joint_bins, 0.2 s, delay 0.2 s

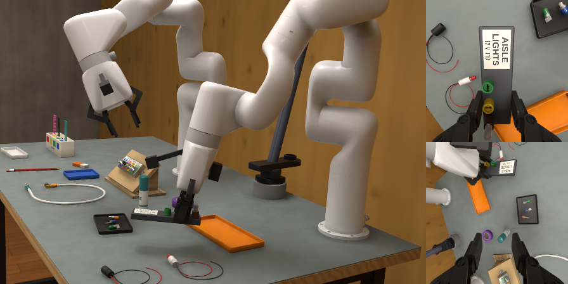R joints 23 14 1 100 31 73 -47, 496 -21 246, -26 42 -87, 81 -40 -43, 49. L joints -23 -1 39 148 5 19 -25, 476 213 92, 22 -9 -97, -58 -81 -6, 45. Camera 1126 1118 454, -61 -77 -18, -79 62 5

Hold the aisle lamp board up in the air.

117 158 135 102 156 145 129 92 132 112 119 128 157 137 61 103
